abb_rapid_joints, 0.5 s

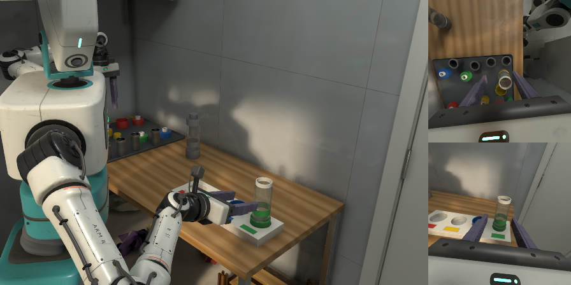R joints 37 54 -68 133 -6 -43 -115, 488 -64 980, 79 53 -31, 56 -83 0, 68. L joints 83 135 -69 112 -75 101 -73, 122 579 1052, 4 -6 -100, -80 -60 0, 74. Torso joints 385. Camera 187 -981 1547, 21 90 -38, 98 -22 4
T_ROB_R: MoveAbsJ [37.4,54.2,-68.1,132.8,-6.4,-42.5,-114.9], vmax, fine, tool0;
T_ROB_R: g_MoveTo 67.9;
T_ROB_L: MoveAbsJ [82.8,135.3,-69.4,112.4,-74.9,101.3,-72.9], vmax, fine, tool0;
T_ROB_L: g_MoveTo 74.1;
Set_torso [384.8];

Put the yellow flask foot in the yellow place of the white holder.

T_ROB_R: MoveAbsJ [37.5,54.2,-68.1,132.9,-6.3,-42.6,-114.9], vmax, fine, tool0;
T_ROB_L: MoveAbsJ [82.6,136.1,-78.5,98.2,-82.9,95.8,-96.3], vmax, fine, tool0;
